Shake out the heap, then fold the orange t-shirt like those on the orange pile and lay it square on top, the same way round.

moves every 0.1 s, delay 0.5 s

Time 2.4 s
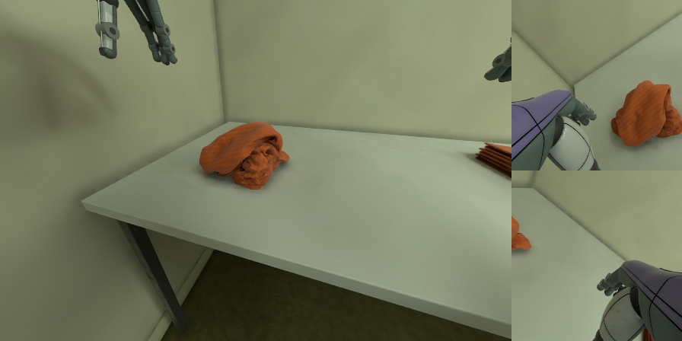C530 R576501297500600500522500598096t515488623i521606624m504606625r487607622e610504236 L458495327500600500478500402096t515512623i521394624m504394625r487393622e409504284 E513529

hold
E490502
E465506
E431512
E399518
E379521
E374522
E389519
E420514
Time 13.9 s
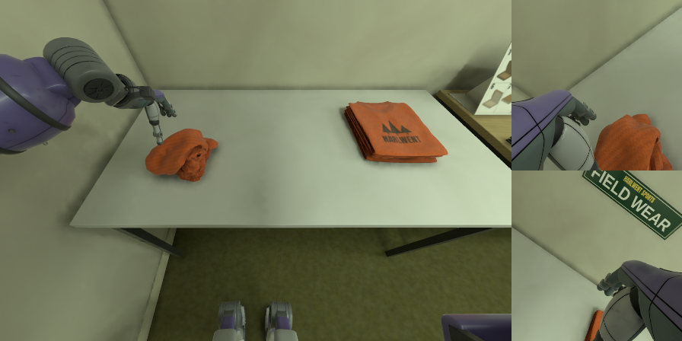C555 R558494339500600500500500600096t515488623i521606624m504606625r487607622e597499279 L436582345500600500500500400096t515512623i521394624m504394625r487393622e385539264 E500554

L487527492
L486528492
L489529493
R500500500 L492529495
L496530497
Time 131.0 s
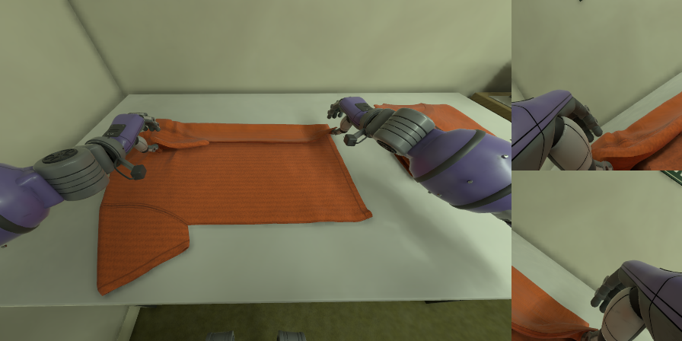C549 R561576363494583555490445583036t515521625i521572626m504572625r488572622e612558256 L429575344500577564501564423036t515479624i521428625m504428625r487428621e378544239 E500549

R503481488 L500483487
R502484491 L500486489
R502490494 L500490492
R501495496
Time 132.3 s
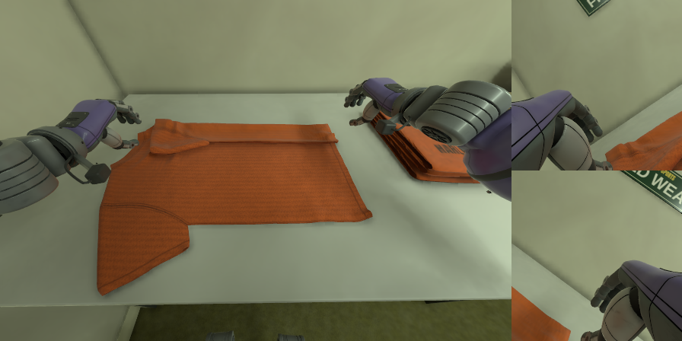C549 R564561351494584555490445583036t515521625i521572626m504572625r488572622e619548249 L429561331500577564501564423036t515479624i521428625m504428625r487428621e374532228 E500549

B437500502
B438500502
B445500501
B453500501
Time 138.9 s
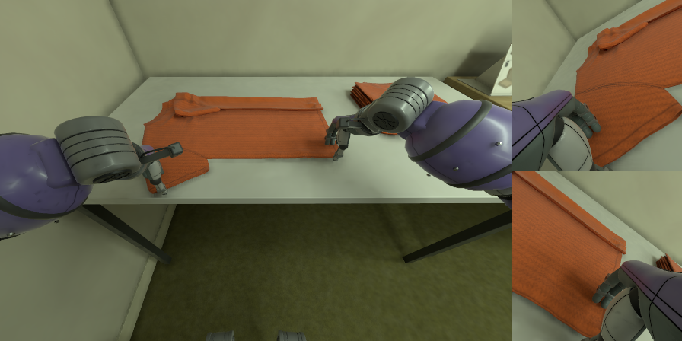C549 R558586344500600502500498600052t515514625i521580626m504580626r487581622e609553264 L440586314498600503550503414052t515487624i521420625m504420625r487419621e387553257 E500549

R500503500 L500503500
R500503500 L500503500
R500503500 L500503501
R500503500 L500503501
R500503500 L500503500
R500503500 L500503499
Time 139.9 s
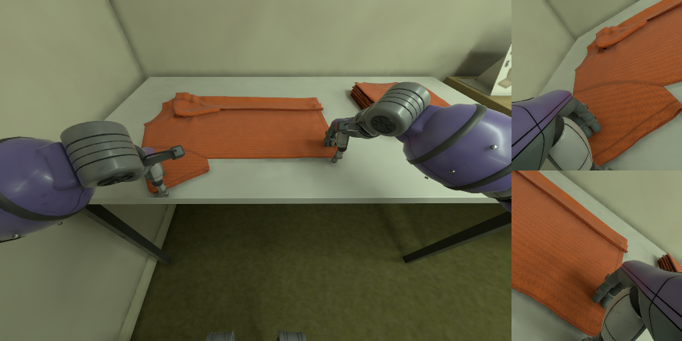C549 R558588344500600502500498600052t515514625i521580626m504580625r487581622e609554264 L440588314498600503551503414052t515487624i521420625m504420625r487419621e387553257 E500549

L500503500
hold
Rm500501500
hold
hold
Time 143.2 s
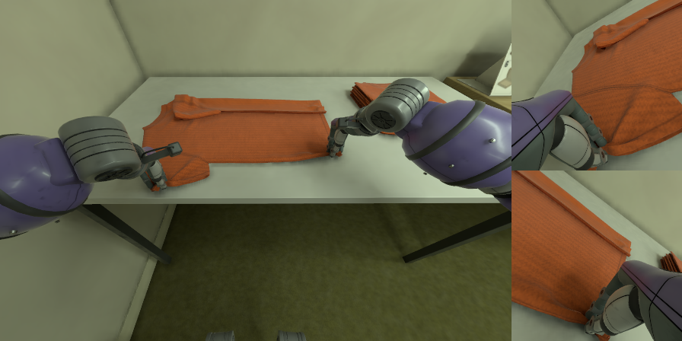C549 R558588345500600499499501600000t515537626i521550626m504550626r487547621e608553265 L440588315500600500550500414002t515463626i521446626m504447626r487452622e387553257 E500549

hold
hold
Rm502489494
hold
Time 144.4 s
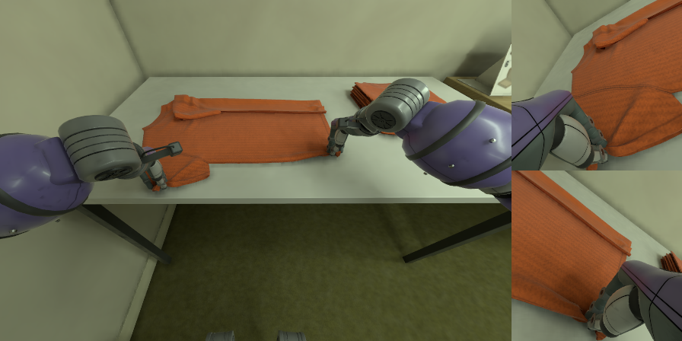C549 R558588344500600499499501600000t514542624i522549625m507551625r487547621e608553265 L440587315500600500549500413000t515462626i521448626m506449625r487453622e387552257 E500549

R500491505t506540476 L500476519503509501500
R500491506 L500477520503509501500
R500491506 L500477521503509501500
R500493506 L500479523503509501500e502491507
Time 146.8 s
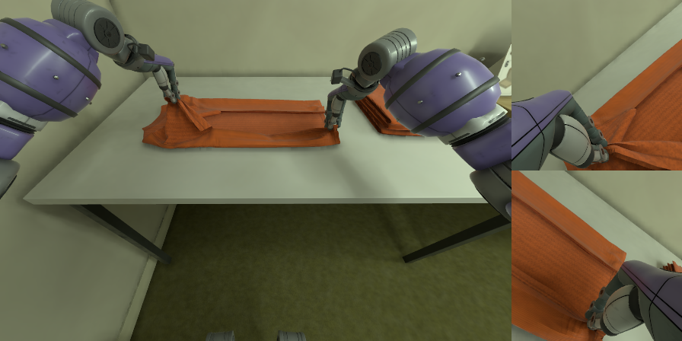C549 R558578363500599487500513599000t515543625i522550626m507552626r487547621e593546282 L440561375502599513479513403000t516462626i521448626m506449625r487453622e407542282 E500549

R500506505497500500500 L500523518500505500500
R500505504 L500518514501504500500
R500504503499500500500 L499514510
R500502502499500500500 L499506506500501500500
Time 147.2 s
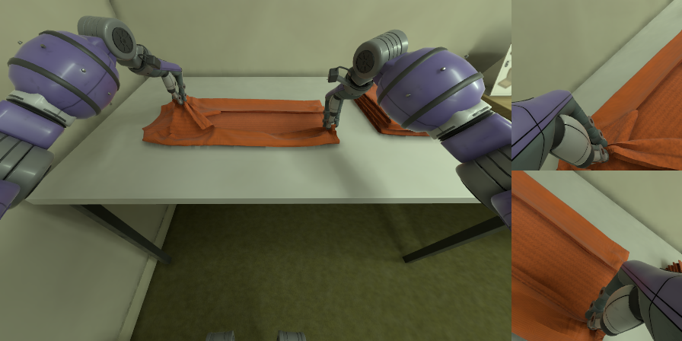C549 R558580366500599483500517599000t515543624i522550626m507552626r487547621e589546285 L440569385504599513469513406000t516462626i521448626m506449625r487453622e415543287 E500549

L500501502
hold
hold
hold
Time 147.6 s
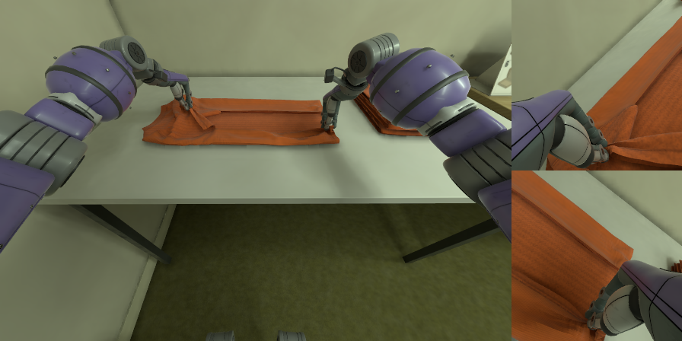C549 R558582368500598480500520598000t515543624i522550626m507552626r487547621e586545287 L440578392505599513463514408000t516462626i521448626m506449625r487453622e424542292 E500549

hold
hold
hold
hold
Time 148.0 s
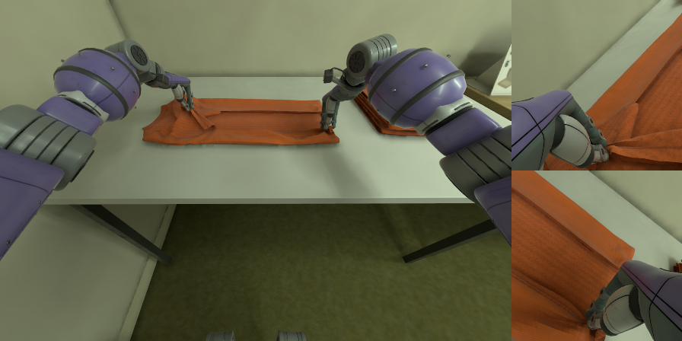C549 R558583369500598479500521598000t515543624i522550626m507552626r487547621e586545287 L440578393505599512463513408000t516462626i521448626m506449625r487453622e425541292 E500549

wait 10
R500500503 L499500503502500500500
R501500506 L498500505503500499500
R501500509 L497499508505499498500
R501499512 L496498511506499497500
R501498513 L496499512507499497500
R502499513 L496499512507499498500
R502500513 L495499512507499498500
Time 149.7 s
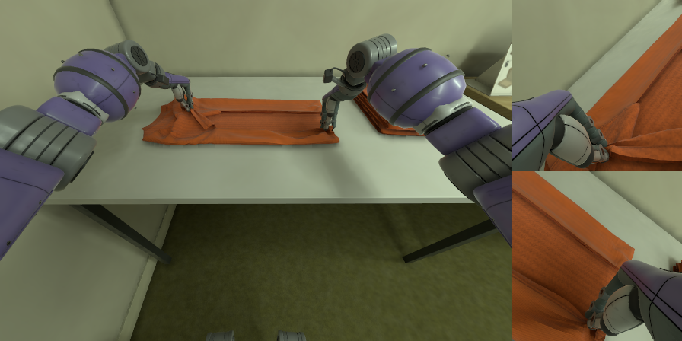C549 R558583370500598479500521598000t515543624i522550626m507552626r487547621e585545288 L439578394505599514463515408000t516462626i521448626m506449625r487453622e425542292 E500549

R501499513501500500500 L495498512507499498500
R501499510 L496499510506498498500
R502499507 L497499507505499499500
R501500504
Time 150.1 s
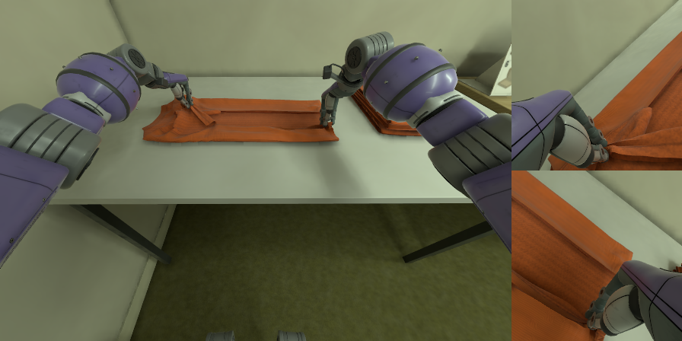C549 R559582375500598478500522598000t515543624i522550626m507552626r487547621e580542291 L438578399509597524465525410000t516462626i521448626m506449625r487453622e427541293 E500549

L500500501
hold
hold
hold
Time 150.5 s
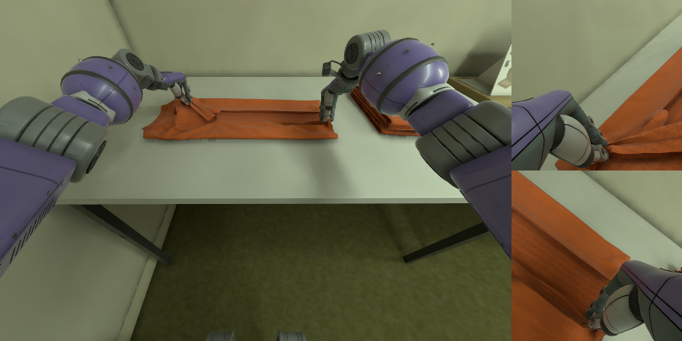C549 R559582379500598479500521598000t515543624i522550626m507552626r487547621e575540293 L436577403511594532468534412000t516462625i521448626m506449625r487453622e431539294 E500549

R500500502t506539477 L500499501500499499500
R500500503t504530484i497482491m498491495r500504501 L500499502501499499500t504465482i498520491m498507495r500496501
R499499504t502506495i499501498m497506498r499515502 L500498502t501490494i499500498m498493499r499485501
R500499504t501483500i500517500m498517500r500523501 L500499502501500499500t499513499i500484499m498485500r500478500
R500499504t501477501i499521500m500514500 L501498502501500499500t500518500i500481500m500480501r500484500
R500500504t502474501i499521499m500516500r501509499 L502499502501500499500t500522501i500480499m500483501r501491499
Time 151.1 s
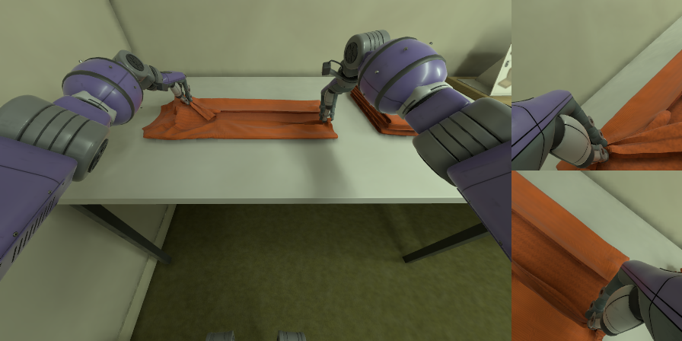C549 R559582379500598479500521598000t515543624i522550626m507552626r487547621e574539293 L436577404511594533468534412000t516462625i521448626m506449625r487453622e431539295 E500549

R499500504t500488501i499509500m500508500r500505499 L501498502502500500500t500510500i500491499m500492500r501494500
R499499504t500498500m500504500 L500498502t500502500i500499500e504495502
R500499504i500498500 L500499501501500499500i500502500m500501500
R500499503 L502498501
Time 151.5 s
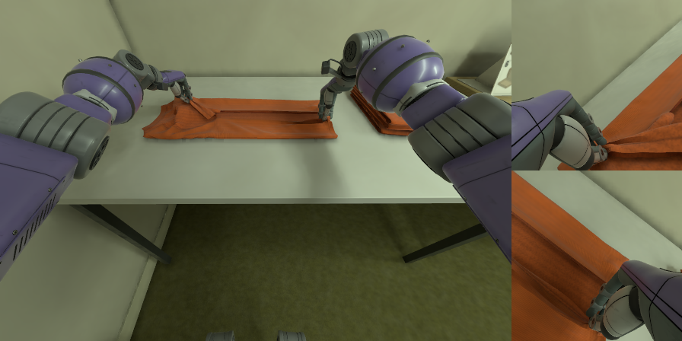C549 R559582381500598479500521598008t515537623i522559625m504562625r487564623e571538294 L436576404512593534469536412010t515465624i521440625m504439625r487436622e433537295 E500549

R501500502 L501500501
hold
hold
L500500500
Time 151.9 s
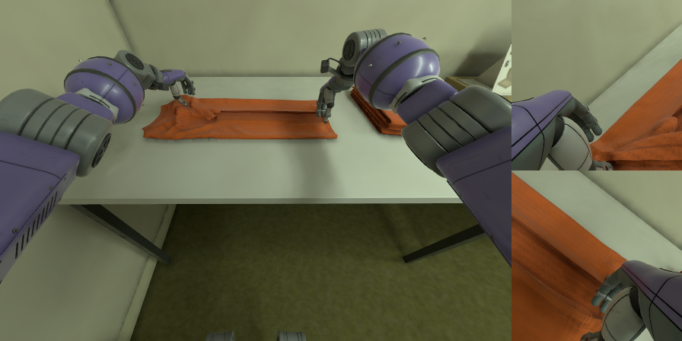C549 R559582383500598479500521598038t515520625i521573626m504572625r487572622e568536296 L437576405513593536469538413037t515479624i521427625m504427625r488428622e434536296 E500549

Le497503498
hold
hold
hold
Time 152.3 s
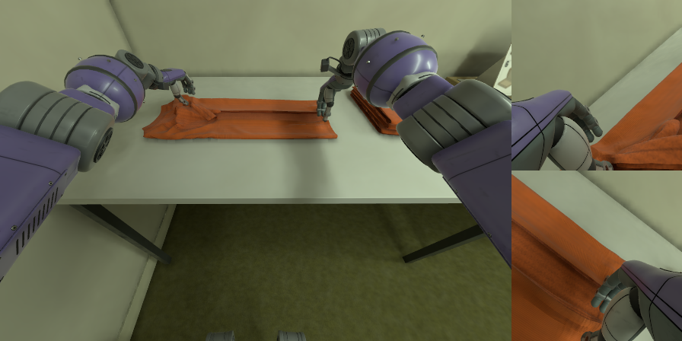C549 R559581383500598479500521598036t515521624i521572625m504572625r487572622e567535296 L437575406513592536469539413036t515479625i521428625m504428625r488428622e435536296 E500549

hold
hold
hold
hold
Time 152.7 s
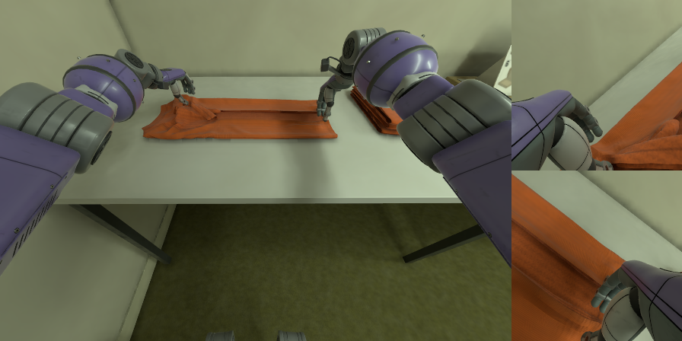C549 R559581383500598479500521598036t515521624i521572625m504572625r487572622e567535296 L437575405513592536469539413036t515479625i521428625m504428625r488428622e434536296 E500549

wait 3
Le503501499
hold
L500501500500500500500
R500500500 Le503499500
hold
hold
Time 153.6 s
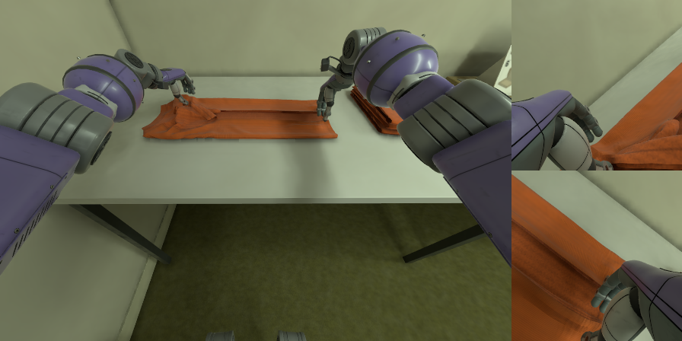C549 R559581383500598479500521598036t515521624i521572625m504572625r487572622e567535296 L437575406513592536469539413036t515479625i521428625m504428625r488428622e434536296 E500549

hold
hold
hold
hold
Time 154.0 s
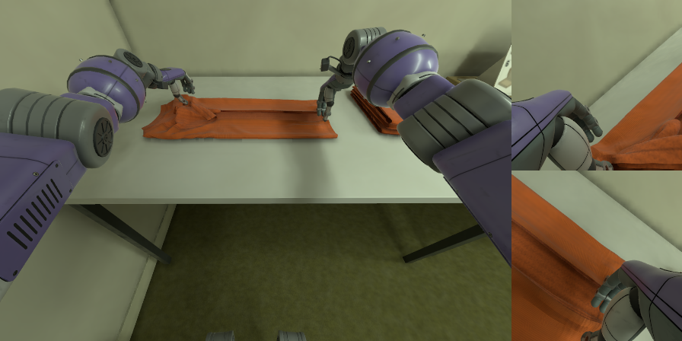C549 R559581383500598479500521598036t515521624i521572625m504572625r487572622e567535296 L437575406514592536469539413036t515479625i521428625m504428625r488428622e435536296 E500549

hold
R500496502503500500500 L500494500e505499501
R500492505506500501500 L500488501e506495500
R501486508509500501500 L501483500e501487501
R500483509511500500500 L501481499
R499477507511500500500 L501476500
R500476503509500500500 L500479499e502493501
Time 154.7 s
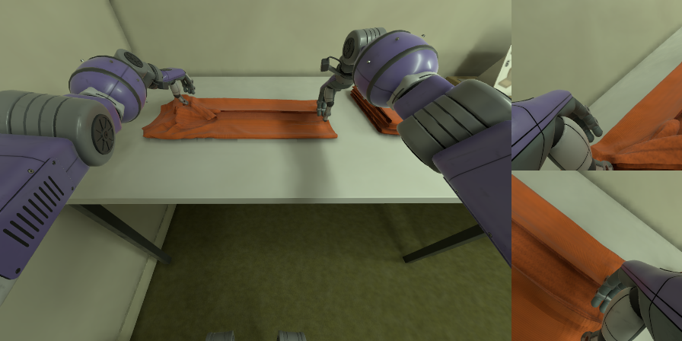C549 R559581384500598481500519598036t515521624i521572625m504572625r487572622e568535296 L437574406513592537469539413036t515479625i521428625m504428625r488428622e435536296 E500549

R500474501507500500500 L499482499e506502501
R500474500506500500500 L500482498
R500474500505500500500 L500483497
R500474500505500500500 L500483497
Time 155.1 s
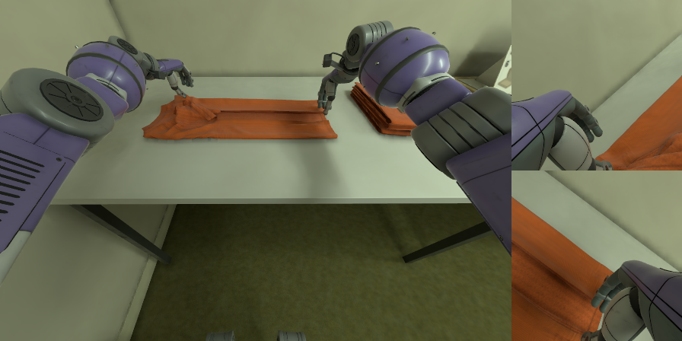C549 R559575387500600493500507600036t515521624i521572625m504572625r487572622e572537294 L437567406514592537469539413036t515479625i521428625m504428625r488428622e435532296 E500549

R500479500504500500500 L500486498
R500485500503500500500 L500490498
R500493500
L500498500
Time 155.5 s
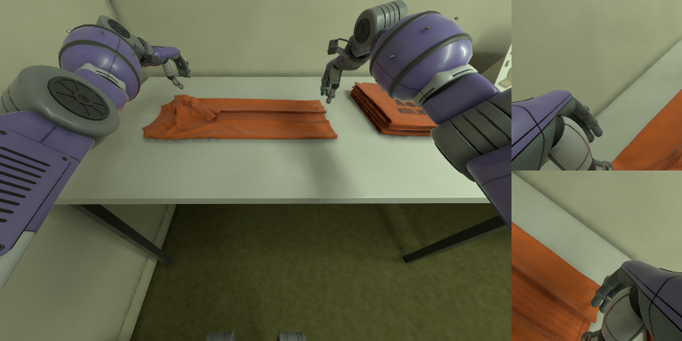C549 R559563388500600504500496600036t515521624i521572625m504572625r487572622e579535292 L437558405513592536469539413036t515479625i521428625m504428625r488428622e438532297 E500549

R500500500
hold
R500500499501501501500 L500501499
R500500497501506502500 L500500497
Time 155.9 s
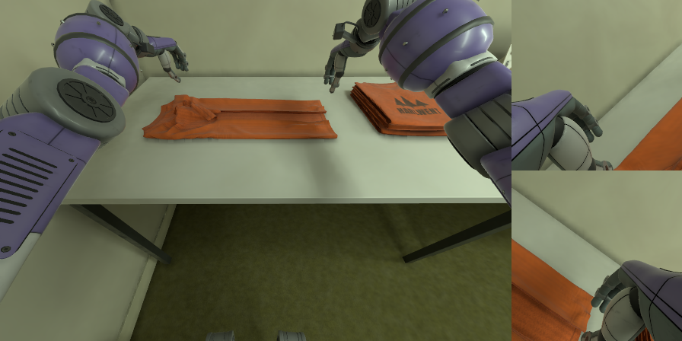C549 R559556388500600509500491600036t515521624i521572625m504572625r487572622e580533292 L437554404513592536469539413036t515479625i521428625m504428625r488428622e439532297 E500549

R500499493502513503500 L500499493500501500500
R499497487502521504500e508508496 L499498488
R499497483503527505500e507510496 L499497485499502500500
R499497482503531506500 L499497483
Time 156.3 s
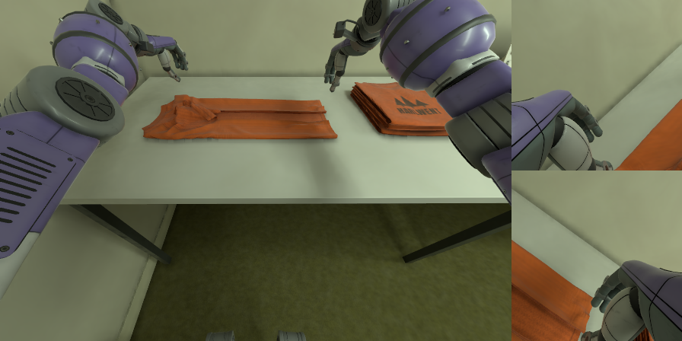C549 R559556388500600509500491600036t515521624i521572625m504572625r487572622e581533291 L437554404513592536469539413036t515479625i521428625m504428625r488428622e439532297 E500549

R500497482503532507500 L498496483499502501500
R499497482503532507500 L499498483499502501500
R499497482503531506500e499489502 L499497484499502500500
R498497482503532506500e499481502 L499497483498502500500
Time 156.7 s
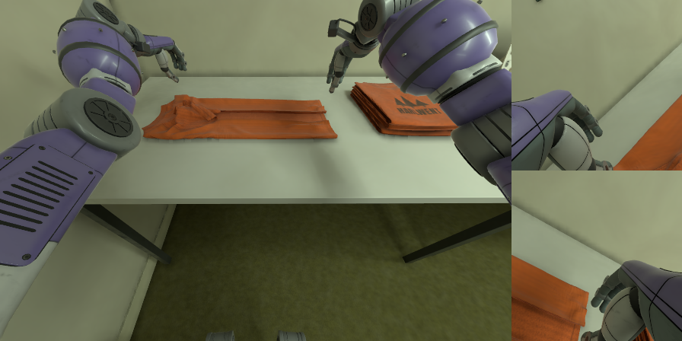C549 R559555383497599513528489595036t515521624i521572625m504572625r487572622e584536289 L437553400514592536468539414036t515479625i521428625m504428625r488428622e443540297 E500549

R499496482503532506500e498476502 L498496483498502500500
R498497482503531507500e495477503 L498496483499502500500
R498497482503531507500e492479504 L498498483499502500500
R498497482503531506500e490480504 L499497483499502501500e496511496
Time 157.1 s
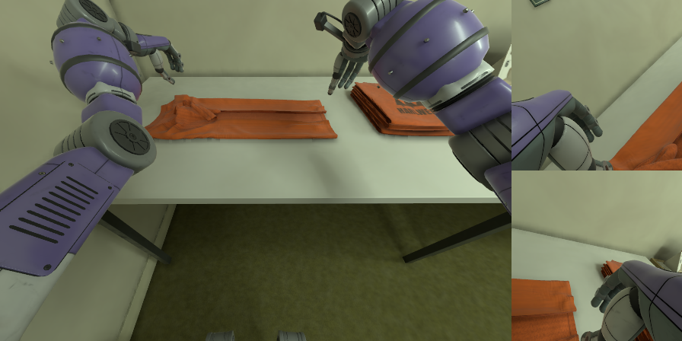C549 R558554376495598520568489573036t515521624i521572625m504572625r487572622e584536289 L436552393514593535465537414036t515479625i521428625m504428625r488428622e445547296 E500549

R498498482503531506500e489480504 L498498483499502501500e490513495
R497498482503531508500e489480503 L498497483499502501500e488512495
R498498482502531509500e491477501 L498498483498502500500e488512494
R498498483502530511500e493474499 L498497482e488511494
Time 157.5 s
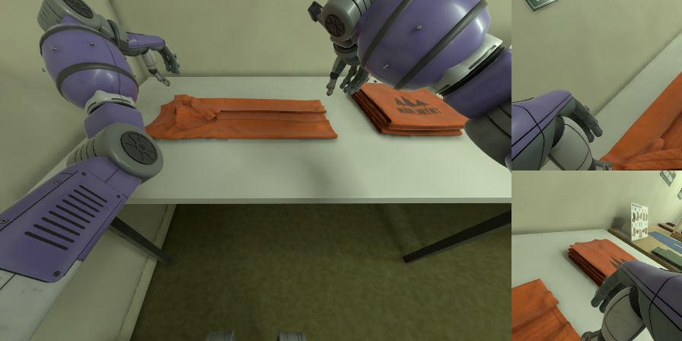C549 R558553369496596527594494534036t515521624i521572625m504572625r487572622e583527290 L435550386515593533463536414036t515479625i521428625m504428625r488428622e447551295 E500549

R498499482502530512500e496476497 L497498482499501500500e487511494
R497499483502529513500e499482496 L498498482499501501500e486510494
R497499483502529513500e501487496 L498498482498501501500e484510493
R497500482502529513500e504488495 L498498482498501500500e484508493
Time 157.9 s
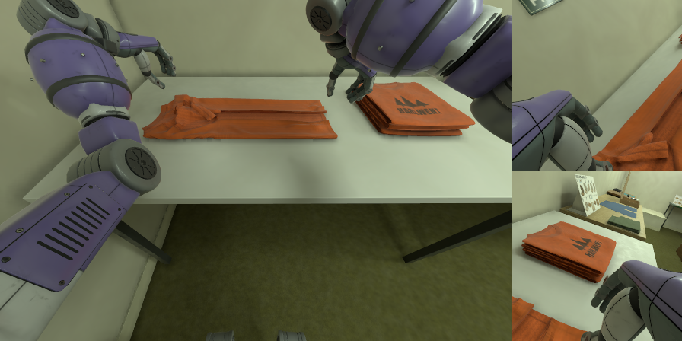C549 R557552362499595532600502496036t515521624i521572625m504572625r487572622e580521291 L435549379514594532460535415036t515479625i521428625m504428625r488428622e444555293 E500549

R497500482502529512500e506487493 L497499481498502500500e484508492
R497500483502529512500e508486492 L497498481e484507492
R496500483502529513500e511492492 L497499482499501500500e488507493
R496500482503529513500e516499492 L498499482498501500500
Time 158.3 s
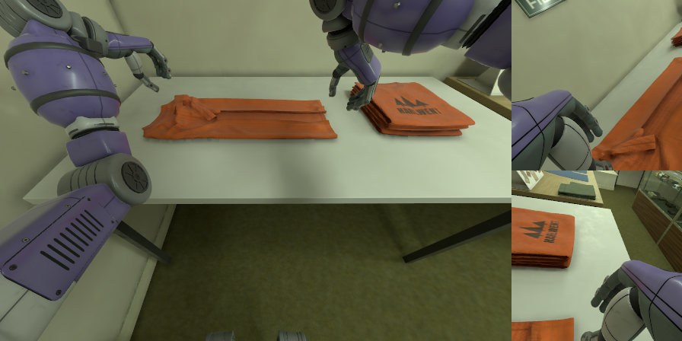C549 R556551354497593537585522451036t515521624i521572625m504572625r487572622e578510290 L434548371513595530459533415036t515479625i521428625m504428625r488428622e437561290 E500549

R497501482502529513500e519504491 L498499482498501500500
R497501481502530513500e521505489 L498498481498501501500e491505494
R496501481502529512500e522505488 L497499481e484505491
R496501482500529511500e519504489 L497499481499502500500e481505489
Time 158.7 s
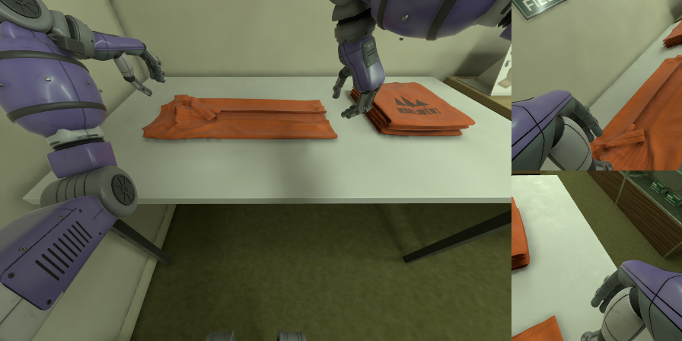C549 R555551347497591541552537423036t515521624i521572625m504572625r487572622e582505287 L433547363514595528457531415036t515479625i521428625m504428625r488428622e431565286 E500549

R496501482498530510500 L497500481499502500500e481505488
R495501482495530509500 L497501481e481505488
R495500482493530508500 L497501481499501500500e480505487
R495501482492530508500 L497501480499502500500e480504486
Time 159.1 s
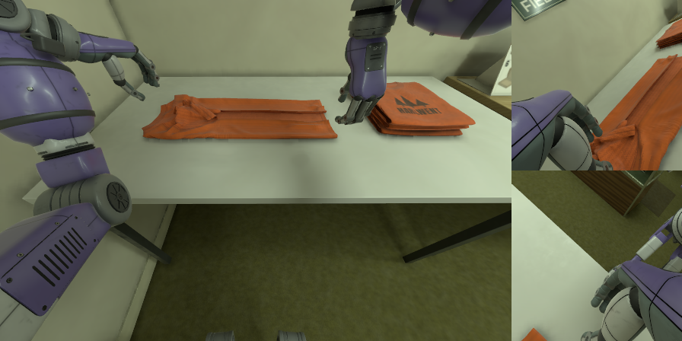C549 R553551339499589546508546411036t515521624i521572625m504572625r487572622e590507283 L432547355513596526456529415036t515479625i521428625m504428625r488428622e427567284 E500549

R495501482492530508500 L497501480499502500500e480503485
R496501482492531508500 L497501480e480503484
R496501482492530508500 L497502480499501500500e480502483
R496501482492530508500 L497502480499502500500e479501482
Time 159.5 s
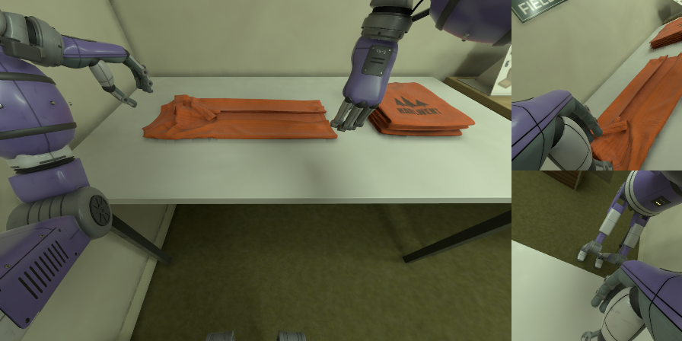C549 R551552332507592539464539415036t515522624i521572625m504572625r487572622e596508279 L431547347513596524454527415036t515479625i521428625m504428625r488428622e419569278 E500549

R496502481492530507500 L497502480499502500500e479500481
R496502481492531507500 L497502480499502500500e479499481
R496501481493531508500 L497501480e480498480
R496501481493530508500 L497501480499501501500e480497479
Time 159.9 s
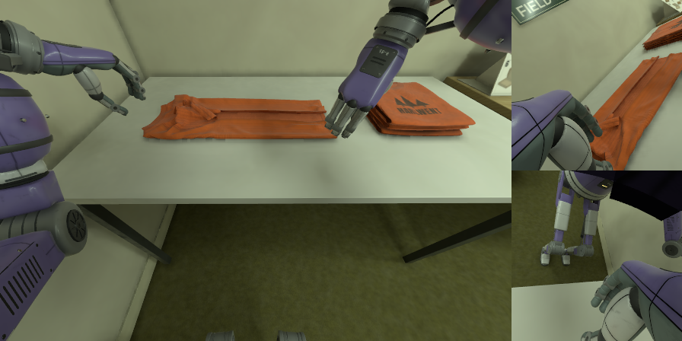C549 R549552324510596525427525436036t515522624i521572625m504572625r487572622e603510273 L429548338513596523453527416036t515479625i521428625m504428625r488428622e411571271 E500549

R496501482493529508500 L497501481499501501500e481496479
R497502485494524507500 L498502484e485497482
R498502489495518505500 L498502489500501500500e489498486
R499500494497509502500 L499500494e494498493
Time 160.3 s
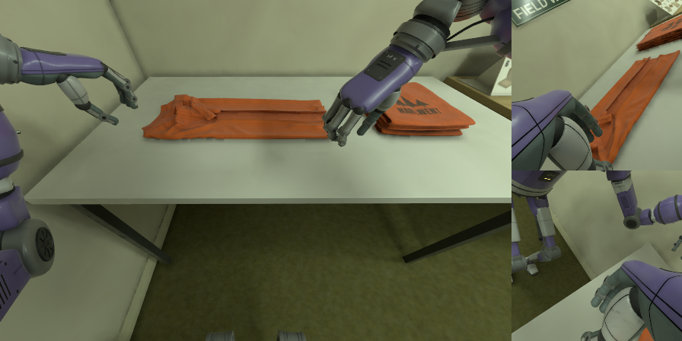C549 R548553315508599511405511471036t515522624i521572625m504572625r487572622e611513264 L428548330513597522450526417036t515479625i521428625m504428625r488428622e402571263 E500549

R500500498
hold
hold
B503499500
